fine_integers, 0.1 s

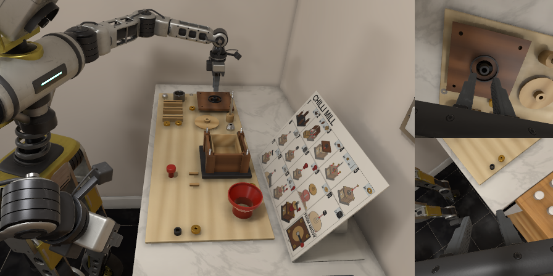R 397 -282 220, 5 50 -86, 100 -9 0, 42. L 386 606 96, 0 0 -100, 34 -94 0, 25. Camera 647 -587 706, -19 79 -58, 96 27 6
39741,-28177,21997,-20229,-18418,-5455,4170,38643,60586,9624,30930,5461,-67,2539

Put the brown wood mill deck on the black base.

39751,-28160,21997,-20224,-18421,-5454,4170,38644,60545,9660,30951,5400,-41,2539
